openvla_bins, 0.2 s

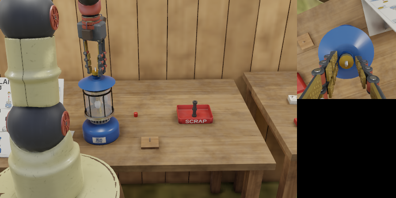R -199 -113 1312, 1 88 48, -95 -14 29, 37. Base. Camera 825, -1 -88 -48

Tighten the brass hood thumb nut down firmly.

128 128 128 128 128 128 37 128 128 128
